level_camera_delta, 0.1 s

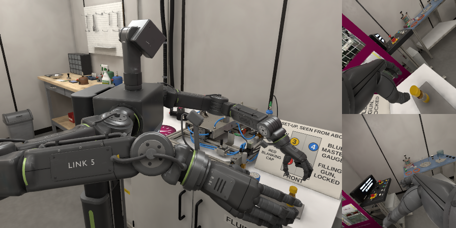R 163 247 330, 79 42 44, 48 0 -88, 81, tips 13 -10 103, 18 89 104, 3 90 105, -11 90 102, -24 88 86. L 466 499 744, 13 99 -12, -71 17 68, 47, tips 12 -10 104, 20 -69 105, 6 -69 105, -9 -33 56, -18 -32 50. Base. Camera 650, 0 33 94, 100 0 0

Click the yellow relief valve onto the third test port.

Rt500500500i500500500m500500500r500500500l500500500 L500510499500500500499t500500501i500500500m500500500r500500500l500500500 B500500500
